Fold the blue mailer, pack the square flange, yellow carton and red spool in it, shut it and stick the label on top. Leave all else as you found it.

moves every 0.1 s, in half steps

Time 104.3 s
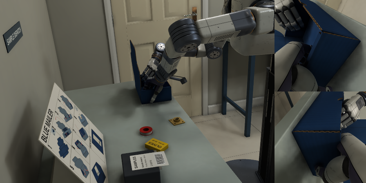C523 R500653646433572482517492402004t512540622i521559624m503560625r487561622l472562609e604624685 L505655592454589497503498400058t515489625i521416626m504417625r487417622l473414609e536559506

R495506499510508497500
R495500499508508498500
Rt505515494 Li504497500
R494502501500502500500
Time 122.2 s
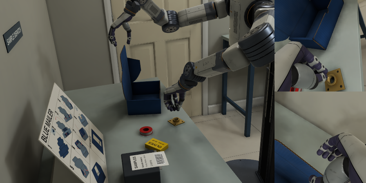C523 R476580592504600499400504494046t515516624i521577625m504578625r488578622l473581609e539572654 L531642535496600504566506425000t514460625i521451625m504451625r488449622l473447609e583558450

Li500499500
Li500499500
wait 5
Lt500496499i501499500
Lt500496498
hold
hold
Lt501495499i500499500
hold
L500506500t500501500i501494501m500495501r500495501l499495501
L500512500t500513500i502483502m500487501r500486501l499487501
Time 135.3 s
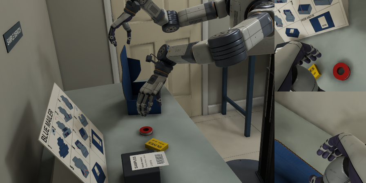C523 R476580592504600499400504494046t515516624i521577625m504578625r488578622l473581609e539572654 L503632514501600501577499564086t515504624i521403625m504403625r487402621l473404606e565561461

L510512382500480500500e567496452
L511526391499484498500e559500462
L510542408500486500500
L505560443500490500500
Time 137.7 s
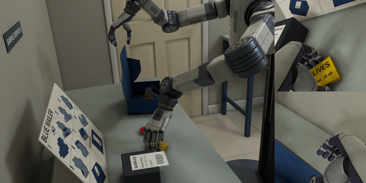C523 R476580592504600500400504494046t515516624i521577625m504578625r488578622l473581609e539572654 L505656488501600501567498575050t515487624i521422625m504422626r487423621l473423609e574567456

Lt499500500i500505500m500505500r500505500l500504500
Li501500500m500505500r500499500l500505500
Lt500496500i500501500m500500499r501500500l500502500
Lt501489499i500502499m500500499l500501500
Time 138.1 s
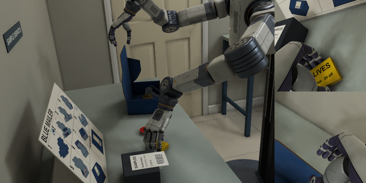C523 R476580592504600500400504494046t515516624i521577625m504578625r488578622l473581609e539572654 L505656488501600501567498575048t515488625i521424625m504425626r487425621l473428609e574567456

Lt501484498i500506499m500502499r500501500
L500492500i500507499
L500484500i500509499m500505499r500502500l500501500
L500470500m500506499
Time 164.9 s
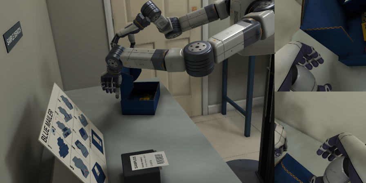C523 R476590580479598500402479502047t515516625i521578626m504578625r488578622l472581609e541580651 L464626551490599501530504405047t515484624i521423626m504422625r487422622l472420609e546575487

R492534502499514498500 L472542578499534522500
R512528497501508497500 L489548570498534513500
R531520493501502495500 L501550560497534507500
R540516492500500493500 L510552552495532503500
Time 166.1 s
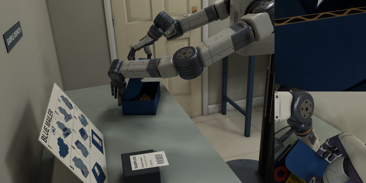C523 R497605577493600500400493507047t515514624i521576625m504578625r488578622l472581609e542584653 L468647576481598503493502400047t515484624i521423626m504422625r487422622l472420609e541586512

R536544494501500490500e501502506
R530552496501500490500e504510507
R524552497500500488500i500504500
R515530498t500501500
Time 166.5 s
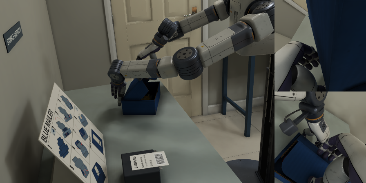C523 R503615576500600500400500507050t515513624i521579625m504578625r488578622l472581609e543586654 L467647576481598503493502400047t515484624i521423626m504422625r487422622l472420609e541586512

Rt500504500i500497500r500494500l500494500
Rt500509500i500495500m500498500
hold
R502504499499500503500t500507499i500494499r500498500l501498500
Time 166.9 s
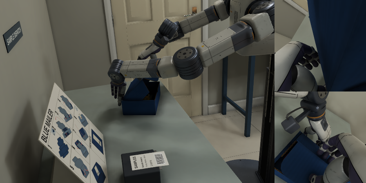C523 R504615575500600500400500507043t515519624i521577625m504577625r488573622l472575609e543587654 L467647576481598503493502400047t515484624i521423626m504422625r487422622l472420609e541586512

R507518496501500513500t500506499i500494499m500497500r500497500l501497500 L504500495500500496500
R514532492502498527500i500494499 L506500491e499492494
R510534494503498540500t500503500i500496500r500497500l500497500 L505498492
R501530497503500547500t501502500m500499500 L501500497499500498500
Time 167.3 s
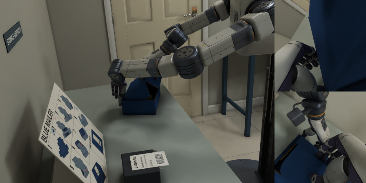C523 R505620574478597502403478506037t514521624i521571625m504574625r488569622l473572609e545590655 L469647575483599503493502400047t515484624i521423626m504422625r487422622l472420609e541585511

R487530501502500538500t501501500r500498500l500498500 L499502498
R477536505501500525500m500499500l500498500
R483540503500500523500
R498540501500500528500t500497500i500507500m500504500r500510500l500510500e510518501 Lt502500501
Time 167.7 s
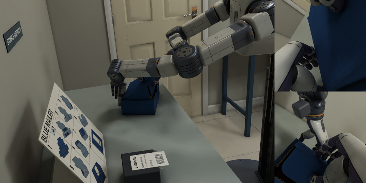C523 R502627575458591502409458506039t514518624i521571625m504573625r488568622l473570609e548594656 L468647575484599503493502400047t513484624i521423626m504422625r487422622l472420609e541585511

R513538499501500529500t501497500r500510500
R512524500501502518500
Lt503499500
hold
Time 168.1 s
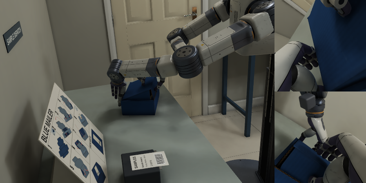C523 R504631575449586503414449506049t515514624i521578625m504578625r488578622l473580609e549597655 L468647575484599503493501400047t514484624i521422626m504422625r487422622l472420609e541585512

R500500500500500500500 L500500500t503499500i501499500
Rt500502500 Lt503499500
Lt503499500
Rt500503501
hold
R500502500500500496500 Li500501499
R506508499499500479500t501504500 L502502503
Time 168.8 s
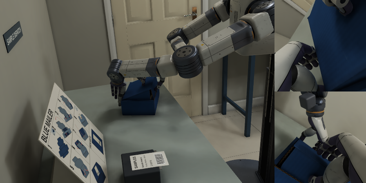C523 R505631574452588503412452506047t515515625i521578625m504578625r488578622l473580609e549597655 L468647575484599503493502400047t515484624i521423625m504422625r487422622l472420609e541585512

R512514500499500463500 L505502504
R511514498497500453500e497494502 Lt502500500
R507516500497500448500t500499500 Li500499501
R503518498497498453500 Lt501500500
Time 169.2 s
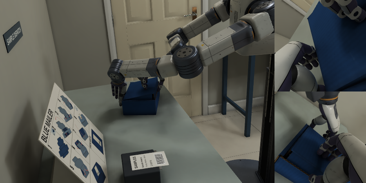C523 R508634574485599501401485507046t516517625i521578625m504580625r488578622l473580609e549596655 L469647575484599503493502400047t517484624i521422625m504422625r487422622l472420609e541585511

R503520498497498460500m499498501
R502518499497500472500
R500514500499500482500m499497500 Lt499500500
Lt498500500
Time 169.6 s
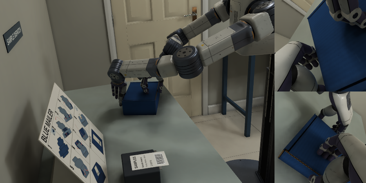C523 R509638574503600499400503506046t515517625i521578625m503578625r488578622l473580609e549597655 L469647575484599503493502400047t516484624i521422626m504422625r487422622l472420609e541585511

Rm500498500
hold
hold
R500482500m501499500 L489474497t500499500i500501500r500504500l500504500
R500462500 L480444491500498500500t500493499i500504499m500502499
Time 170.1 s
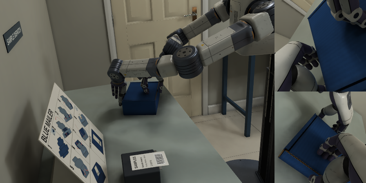C523 R509637574503600500400503506046t515517625i521578625m504577626r488578622l473580609e549597654 L468645575484599503493502400047t515484624i521422626m504422625r487423622l472421610e540584511

R499448503m500501500e485472502 L482414474500484493500t500497500i500504500m500504500r500503500
R498446508502496499500m500501500 L492404451500468484500t500493499i500504500m500502500
R491446524502486496500 L494406429501452478500t500501500i500501500m500502500
R486452539502478496500 L498426412503440477500m500501500e518460417
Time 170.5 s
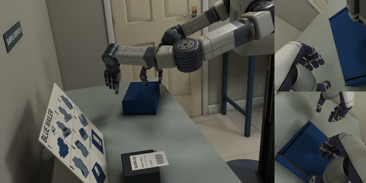C523 R508625576504600500400504501046t515517625i521578625m504577626r488578622l473580609e546591657 L465626565493600500515501401037t515478624i521426625m504425625r487425622l472423609e540575502

R480462552502474496500 L505452396504442488500e539472395
R478470560503468493500 L515472381507452503500e559484378
R479478562503466493500 L527484374510460513500
R478482560503466493500 L532488375511466519500
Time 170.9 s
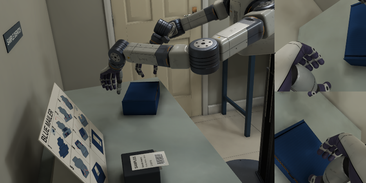C523 R504619589508600504403508479046t515517625i521578625m504577626r488578622l473580609e548585671 L468619541493600503550506414040t515481624i521426625m504426625r487426622l472423609e552571477

R478486565503464493500 L538492374512470523500
R477490566503464493500 L542494376513474525500
R477492566503464493500 L547494380513474525500
R475494567505462492500 L551496380514474527500e619478426
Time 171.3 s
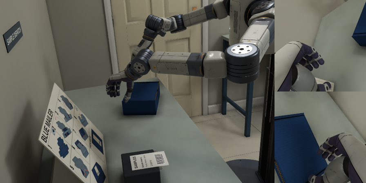C523 R499616603511599509412514454046t515517625i521578625m504577626r488578622l473580609e552580682 L476617514474596509565524428040t515481624i521426625m504426625r487426622l472423609e576572456

R478496565505462492500 L555498382515472528500
R479496562503466493500 L555500390516472526500
R485496544502476496500 L542500426510480517500
R492500521501488497500 L522500463505490509500
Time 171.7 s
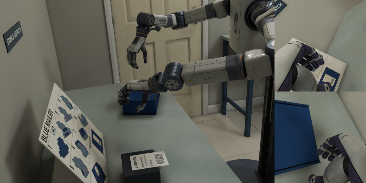C523 R495615615513598514426519435046t515517625i521578625m504577626r488578622l473580609e555578689 L486616493455589512571543444040t515481624i521426625m504426625r487426622l472423609e599565445

R494502513502494499500 L512504481502494503500
R495502510502494499500 L510504485502494503500
R496500509502494499500 L513502483502494503500
R497498511500494500500 L514500485503494505500
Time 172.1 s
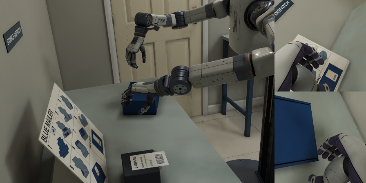C523 R494615617513598516430520432046t515517625i521578625m504577626r488578622l473580609e556577689 L489616489452587511572546448040t515481624i521426625m504426625r487426622l472423609e603563444

R497498511499494498500 L514500485503494505500
R497500511501494497500 L514500485502496503500
R495502510502494499500 L513502483502496503500
R495500510500494500500 L513502483503494505500
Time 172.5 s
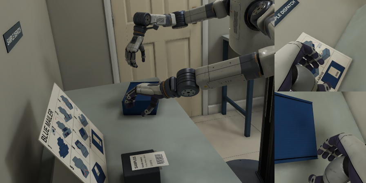C523 R493615620513598516433521429046t515517625i521578625m504577626r488578622l473580609e556577690 L492616485449585511572550452040t515481624i521426625m504426625r487426622l472423609e607562443

R497500511500494500500 L514502485503494505500
R497500511502494499500 L512500486503494505500
R496500509 L510502489
R497500507499496498500 L510504494502498503500
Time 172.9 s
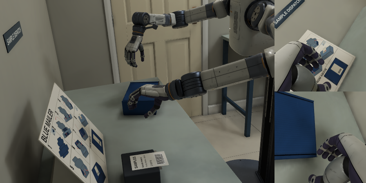C523 R493615622513598517436522426046t515517625i521578625m504577626r488578622l473580609e556577690 L494616482446584510573552456040t515481624i521426625m504426625r487426622l472423609e610561443

R497500507 L511504491502496503500
R500500507502496499500 L512502488502496503500
R500500507 L512500488502496503500
R499500505500496500500 L509500492502496503500
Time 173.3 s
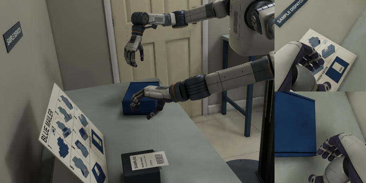C523 R492615624513597518438522425046t515517625i521578625m504577626r488578622l473580609e557576691 L496617480444582510573554458040t515481624i521426625m504426625r487426622l472423609e614564443

R497500507500496500500 L509502492502496503500
R497500507 L510502489502496503500
R497500507500498500500 L511500491501496502500
R497500507500496500500e499490503 L509500492501496502500
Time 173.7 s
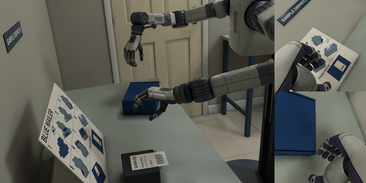C523 R492615625513597518440522423046t515517625i521578625m504577626r488578622l473580609e557576691 L498617478442581509573557461040t515481624i521426625m504426625r487426622l472423609e618566443

R497500507502496499500e498490501 L509502492502496503500
R499500505501496497500 L511502491502496503500
R500500504499496498500 L511502491501496502500
R499500505500496500500 L509500492501496502500
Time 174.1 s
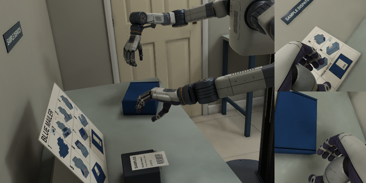C523 R491615626513597519443523421046t515517625i521578625m504577626r488578622l473580609e557575691 L501617477440580508573558464040t515481624i521426625m504426625r487426622l472423609e622569443

R497500507 L509500492502496503500
R497500507500496500500 L509500492
R497500507 L512502493501498502500
R497500507502496499500 L509502492502496503500
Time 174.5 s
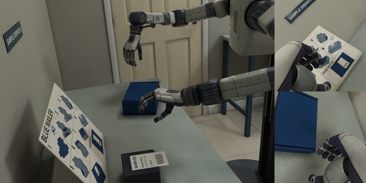C523 R491615628513597519444523420046t515517625i521578625m504577626r488578622l473580609e557575692 L503617475439579508572560466040t515481624i521426625m504426625r487426622l472423609e626572444

R499500505 L509502492502496503500
R499500505499498498500 L513500490502494503500
R499500505499498498500 L544508469506484510500
L579514445512472521500
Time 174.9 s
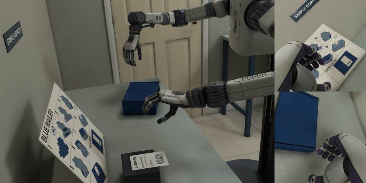C523 R490615629514597520446524419046t515517625i521578625m504577626r488578622l473580609e557575692 L507618471435575506572564473040t515481624i521426625m504426625r487426622l472423609e634578447

L599518431516466526500
L604522428516464526500
L594530427515466524500
L582544423512470521500
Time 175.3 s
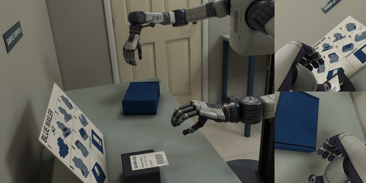C523 R491615629513597520446524419046t515517625i521578625m504577626r488578622l473580609e557575691 L528622455422562495562578498040t515481624i521426625m504426625r487426622l472423609e659606474

L539556441508480514500
L488562465506490506500
L450560483
L440556494
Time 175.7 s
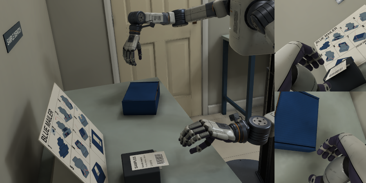C523 R491615629514597520446524419046t515517625i521578625m504577626r488578622l473580609e557575691 L528634446419557490557582507040t515481624i521426625m504426625r487426622l472423609e653621488

L457538498
L482516501
hold
hold
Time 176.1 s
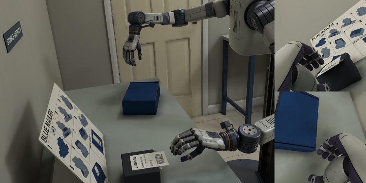C523 R490615629514597520446524419046t515517625i521578625m504577626r488578622l473580609e557575691 L523639446419557490557582507040t515481624i521426625m504426625r487426622l472423609e647625489

hold
hold
L477510497t500496500i500504500m500504500r500506500l500504500
L456520494
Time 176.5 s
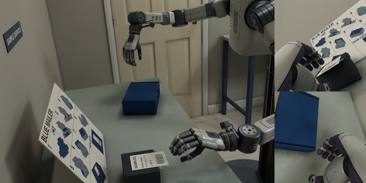C523 R491615629514597520446524419046t515517625i521578625m504577626r488578622l473580609e557575691 L521640446419557490557582507038t515480624i521427625m504427625r487427622l472424610e645625489

L451516492t500496500i500504500m500504500r500506500l500504500
L456506494t500497500i500504500m500504500r500506500l500504500
L465500496t500497500i500504500m500504500r500506500l500504500e470500485
L472500496t500497500i500504500m500504500r500506500l500505500e476498487
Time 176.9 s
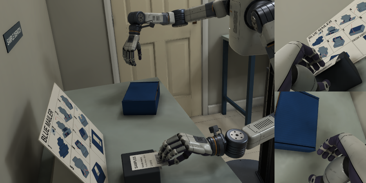C523 R490615629514597520446524419046t515517625i521578625m504577626r488578622l473580609e557575691 L511642445419557490557582507028t515475624i521432625m504433625r487435622l472430610e636627487

L482500497t500497500i500504500m500504500r500506500l500505500e485498490
Lt500497500i500504500m500504500r500506500l500506500
Lt500496500i500504500m500504500r500506500l500506500
Lt500501500i500504500m500505500l500506500
